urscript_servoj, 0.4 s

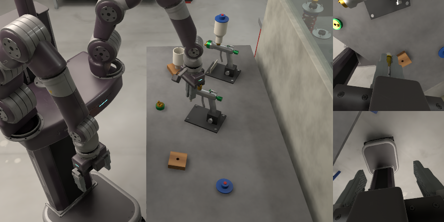R joints -10 10 25 127 0 19 10, 320 -141 244, 0 0 -100, 0 -100 0, 94. L joints 33 15 26 114 1 24 39, 332 361 240, 2 0 -100, 96 -30 1, 9. Torso joints 783. Base. Camera 891 -508 1179, -44 56 -71, 78 62 1
servoj([-0.1813, 0.1667, 0.4394, 2.2130, 0.0024, 0.3242, 0.1789]) # right
rq_move(0) # right
servoj([0.5721, 0.2644, 0.4602, 1.9820, 0.0234, 0.4222, 0.6770]) # left
rq_move(231) # left
set_torso([0.783])
set_base([0.000, 0.000, 0.0000])

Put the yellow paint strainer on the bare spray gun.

servoj([-0.1823, 0.1664, 0.4394, 2.2132, 0.0001, 0.3240, 0.1821]) # right
servoj([0.7738, 0.2572, 0.3809, 1.9093, 0.0096, 0.5831, 0.7799]) # left
rq_move(238) # left
